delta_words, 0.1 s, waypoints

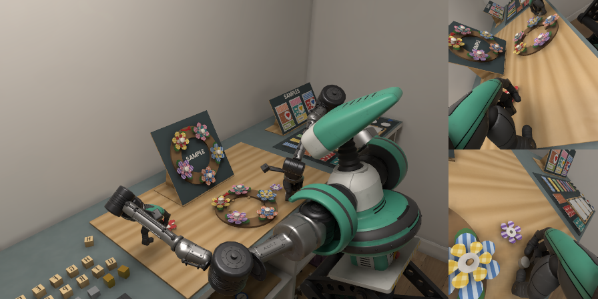R 233 824 1209, 0 100 0, 20 0 98, 16, tips 17 25 106, 17 69 108, 6 43 74, -10 40 66, -21 39 60. L -217 733 874, 1 100 2, -45 2 -89, 29, tips 16 -17 107, 16 -76 107, 7 -44 74, -9 -40 66, -21 -39 59. Base. Camera 829, -1 45 89, 100 2 0

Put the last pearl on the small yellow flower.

R right 0 tipaway 0 close 2t501502500i500497500m500500500r500500500l500500501 L right 0 tipaway 0 close 1t499500500i500500500m500500499r500499499l500500499 B500500500
